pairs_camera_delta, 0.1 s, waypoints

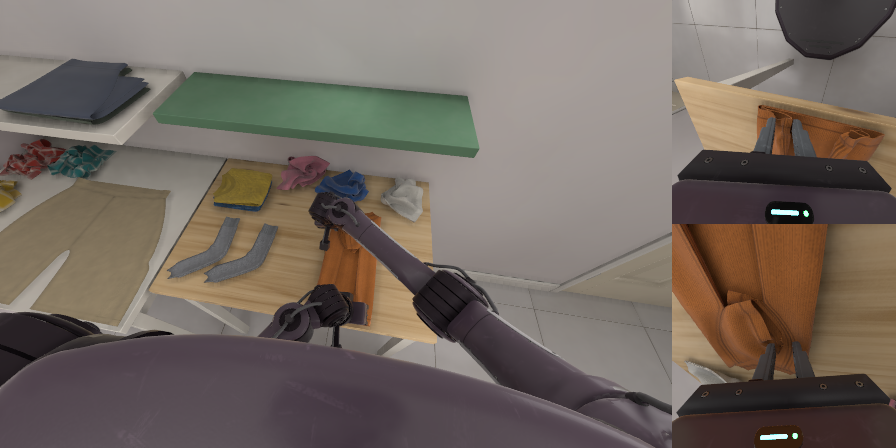R 18 13 829, 23 26 94, -97 -4 25, 24. L 48 252 672, 31 42 85, -94 2 33, 24. Base. Head 10 56. Camera 726, 0 -56 -83

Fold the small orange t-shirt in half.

R: position x=-13 y=+0 z=-1 rotation rx=-1.1 ry=-1.6 rz=+1.0 | L: position x=-10 y=-1 z=+2 rotation rx=+0.4 ry=-2.4 rz=+1.6 | base forward=+0 left=-1 turn_left=+0.0 | head pan=+0.1 tilt=+0.0
